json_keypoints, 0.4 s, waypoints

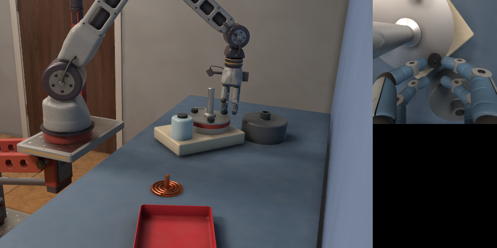R 802 239 109, -1 -1 -100, -14 99 0, 21, tips 18 -19 145, 18 17 144, -18 17 145, -18 -17 145. Camera 1111 -1125 551, -30 89 -34, 94 34 4
{"arm": {"points": [803.4, 239.4, 228.9, 805.1, 218.6, 109.0, 799.6, 258.8, 108.8], "thumb": [18.4, -19.1, 144.9], "index": [18.4, 17.5, 144.4], "middle": [-18.4, 16.8, 144.8], "ring": [-18.4, -17.1, 144.6]}}

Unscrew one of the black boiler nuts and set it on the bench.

{"arm": {"points": [803.2, 239.6, 226.0, 805.5, 214.7, 106.1, 798.8, 263.1, 105.9], "thumb": [18.4, -22.0, 146.4], "index": [18.4, 21.5, 146.8], "middle": [-18.4, 20.4, 146.5], "ring": [-18.4, -22.2, 146.3]}}
